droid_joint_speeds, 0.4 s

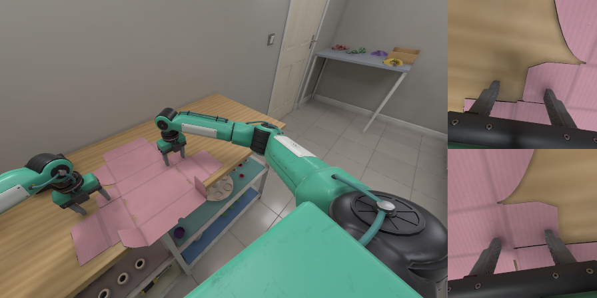R joints 68 27 -69 78 71 -93 36, 684 -152 18, 0 6 -100, 16 -98 -6, 69. L joints 81 36 -93 90 -96 79 -116, 633 170 14, 1 -5 -100, 16 -99 5, 70. Torso joints 630. Base. Head -34 43. Camera 123 -46 567, 61 -41 -68, -56 -83 0

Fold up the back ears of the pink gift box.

[0.07, 0.04, 0.05, -0.04, 0.04, -0.07, -0.09, 0.37, 0.06, -0.09, 0.04, -0.04, 0.05, 0.08, 0.06, 0.36, 0.001, 0.000, 0.000, 0.000, 0.00, 0.00]
